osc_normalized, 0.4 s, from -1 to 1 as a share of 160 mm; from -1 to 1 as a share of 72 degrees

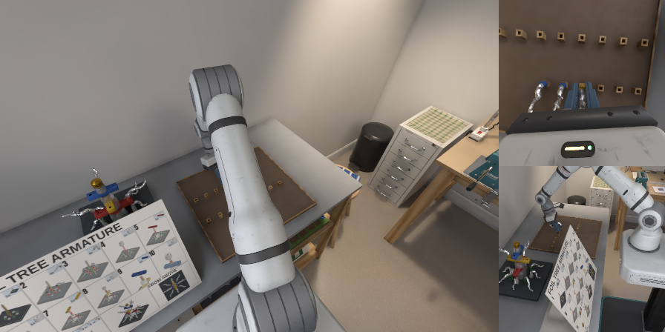R 555 -166 62, -36 -3 -93, -14 99 2, 13. Base. Camera -10 104 781, 57 -39 -72, -57 -82 0

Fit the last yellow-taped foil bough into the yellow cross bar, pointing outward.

[0.005, 0.104, 0.113, 0.016, -0.004, 0.217, 0.78, 0.000, 0.000, 0.000]
